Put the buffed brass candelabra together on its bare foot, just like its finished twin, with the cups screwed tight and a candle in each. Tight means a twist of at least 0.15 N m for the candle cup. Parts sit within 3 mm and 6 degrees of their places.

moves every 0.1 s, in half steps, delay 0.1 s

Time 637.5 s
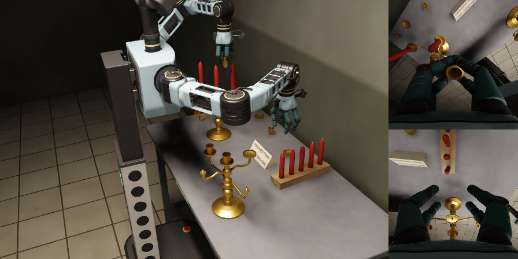C530 R576693578500600500543500410050t519467631i519533631m481533631r481467631e525641521 L527655665500600500464500407000t520502630i519496630m481495630r481510630e482608726

B497442500
B497438499
B497435499
B496434499
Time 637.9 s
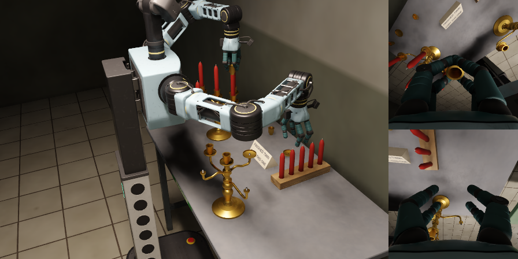C530 R582693554500600500543500410050t519467631i519533631m481533631r481467631e531641497 L533655641500600500464500407000t520503630i519496630m481495630r481510630e488608702

B496435499
B497438499
B497441499
B497445499
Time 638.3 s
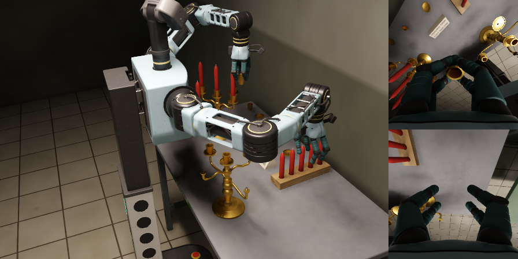C530 R588693528500600500543500410050t519467631i519533631m481533631r481467631e536641472 L540655615500600500464500407000t520502630i519496630m481495630r481510630e495608677

B497451499
B498458500
B498467500
B499475500
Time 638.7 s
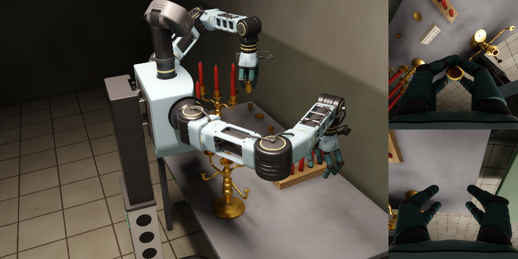C530 R593693510500600500543500410050t519467631i519533631m481533631r481467631e541641455 L544655597500600500464500407000t520503630i519496630m481495630r481510630e499608660

B499485500
hold
hold
L495500503 B500500500
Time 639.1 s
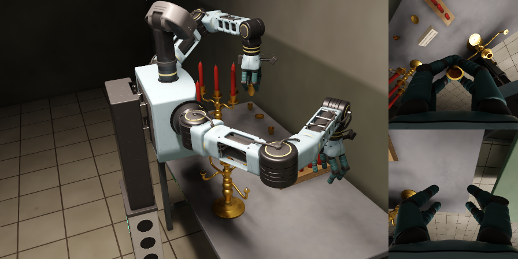C530 R593693507500600500543500410050t519467631i519533631m481533631r481467631e542641451 L545655594500600500464500407000t520503630i519496630m481495630r481510630e499608656

L495510491500498500500
L494522473500494500500
L490542453500490500500
L487562439500486500500
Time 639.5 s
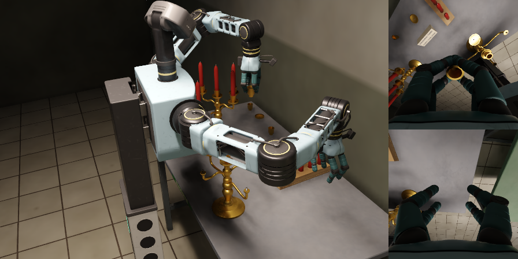C530 R593693507500600500543500410050t519467631i519533631m481533631r481467631e541641451 L544658591500600500466500406000t520503630i519496630m481495630r481510630e501608654

L483578427500484500500t498493497i500512494m500512494r500487494
L482588418499480498500t498492496i500514493m500514493r500485493
L480592413499480498500t498491495i500516491m500516491r500483491
L481596412497478499500t498490495i500517491m500517491r500482491e549512436
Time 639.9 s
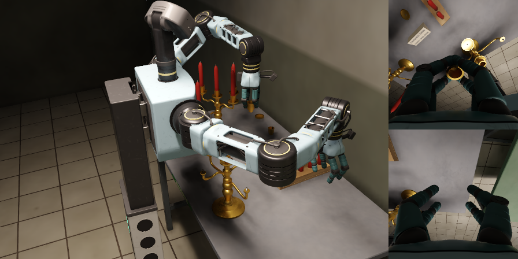C530 R593693507500600500543500410050t519467631i519533631m481533631r481467631e541641451 L543671579500600501475501403000t520503630i519496630m481495630r481510630e508610647

L482598421497480499500
L485598435497480499500m500516491
L488586457497484499500
L492568477499488498500
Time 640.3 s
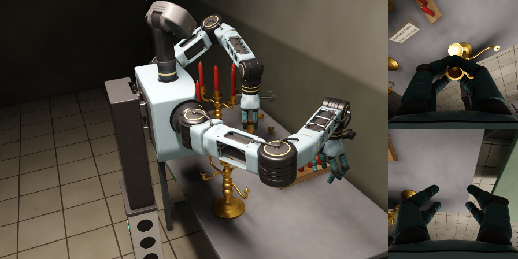C530 R593693507500600500543500410050t519467631i519533631m481533631r481467631e541641451 L541685568500600501485500401000t520503630i519496630m481495630r481509630e515613638

L493542492
L495522498499496498500
hold
hold
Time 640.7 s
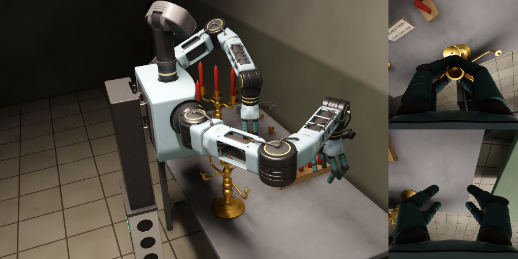C530 R593693507500600500543500410050t519467631i519533631m481533631r481467631e541641451 L540691567500600500488500401000t520503630i519496630m481495630r481509630e517614637

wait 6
L497498504
hold
hold
hold
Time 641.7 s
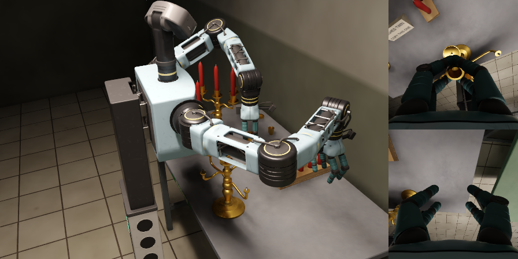C530 R593693507500600500543500410050t519467631i519533631m481533631r481467631e541641451 L540691567500600500488500401000t520503630i519496630m481495630r481509630e517614637

hold
L497512504500494500500
L497526506498486501500
L495544512498480501500
L496554514498478501500
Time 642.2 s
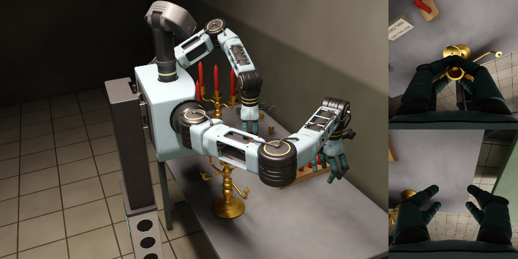C530 R593693507500600500543500410050t519467631i519533631m481533631r481467631e541641451 L540693567500600500492500400000t520503630i519496630m481495630r481509630e517616637

L497552511497482499500
L495546507
L496530505
L496516502
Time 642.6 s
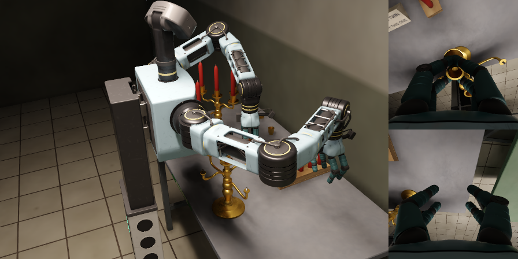C530 R593693507500600500543500410050t519467631i519533631m481533631r481467631e541641451 L540701569500600499501499400000t520503630i519496630m481495630r481509630e518619638

hold
hold
hold
hold
hold
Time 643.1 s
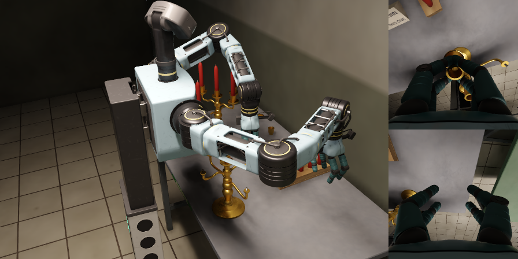C530 R593693507500600500543500410050t519467631i519533631m481533631r481467631e541641451 L540703569500600499501499400000t520503630i519496630m481495630r481509630e518619638

L496502502
L496504502
L496510502502500499500e502498492
L496512502
L498514501
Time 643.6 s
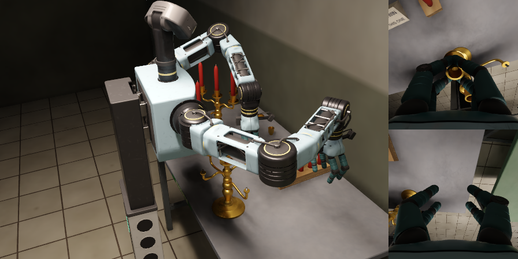C530 R593693507500600500543500410050t519467631i519533631m481533631r481467631e541641451 L540704569500600499501499400000t520503630i519495630m481495630r481509630e519619637

L497514499502500499500
hold
L496506502
hold
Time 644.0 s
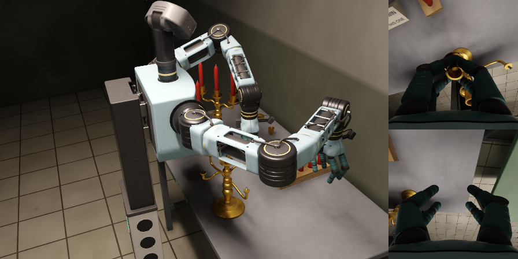C530 R593693507500600500543500410050t519467631i519533631m481533631r481467631e541641451 L540706569500600500501500400000t520503630i519496630m481495630r481509630e519619636

hold
L498500501500520500500
L499500503500544500500
L501500502500582500500
L501500502500614500500e505518504
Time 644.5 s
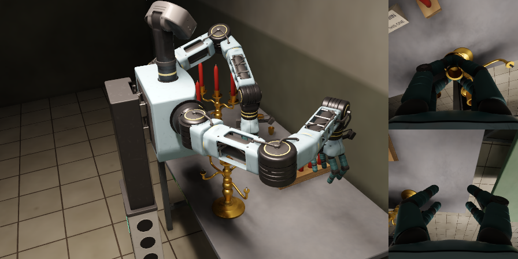C530 R593693507500600500543500410050t519467631i519533631m481533631r481467631e541641451 L540706569500600500489500401000t520503630i519495630m481496630r481509630e519621636

L503500501500638500500
L503500501500650500500
L502500499500654500500e505520504
L502500499500654500500
